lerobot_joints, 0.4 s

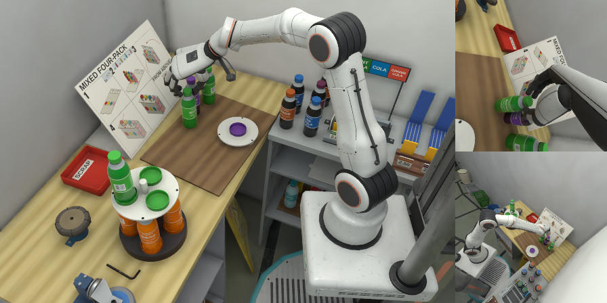R joints 51 24 97 40 39 -116, 560 -467 178, 10 -33 -94, 98 20 3, 36, tips 22 40 176, 34 96 177, 9 97 177, -14 57 92, -30 55 83. Torso joints 528. Camera 360 670 1125, 4 -67 -74, -100 -6 0
{"j1.pos": 50.9, "j2.pos": 24.0, "j3.pos": 97.0, "j4.pos": 40.2, "j5.pos": 39.2, "j6.pos": -115.9, "grip.pos": 26, "thumb_x.pos": 21.8, "thumb_y.pos": 39.6, "thumb_z.pos": 175.7, "index_x.pos": 33.6, "index_y.pos": 96.3, "index_z.pos": 177.4, "middle_x.pos": 9.1, "middle_y.pos": 97.3, "middle_z.pos": 177.1, "ring_x.pos": -14.0, "ring_y.pos": 57.0, "ring_z.pos": 92.1, "little_x.pos": -29.9, "little_y.pos": 55.5, "little_z.pos": 83.0, "t1.pos": 527.6}

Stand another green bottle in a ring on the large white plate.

{"j1.pos": 51.0, "j2.pos": 24.9, "j3.pos": 97.4, "j4.pos": 42.0, "j5.pos": 38.5, "j6.pos": -117.7, "grip.pos": 31, "thumb_x.pos": 21.1, "thumb_y.pos": 34.4, "thumb_z.pos": 176.5, "index_x.pos": 33.6, "index_y.pos": 98.8, "index_z.pos": 177.6, "middle_x.pos": 8.8, "middle_y.pos": 98.5, "middle_z.pos": 177.7, "ring_x.pos": -13.9, "ring_y.pos": 57.4, "ring_z.pos": 94.1, "little_x.pos": -30.2, "little_y.pos": 55.6, "little_z.pos": 84.3, "t1.pos": 527.6}
